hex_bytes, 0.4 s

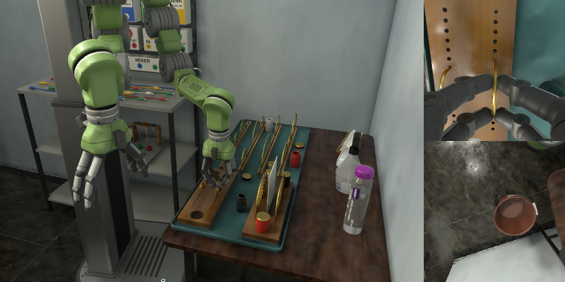R -210 424 643, 0 100 1, 61 0 79, 126, tips 18 -74 147, 18 74 147, -18 74 147, -18 -74 147. L 17 618 951, 0 100 0, 95 0 -32, 0, tips 18 8 146, 18 -8 147, -18 -8 146, -18 8 146. Base. Camera 698, 0 45 89, 100 1 0

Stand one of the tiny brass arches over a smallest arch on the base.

800800800800800800000800800800800800800800800800800800800801804844800800800FFF800800800800800800800800800800800800800800800
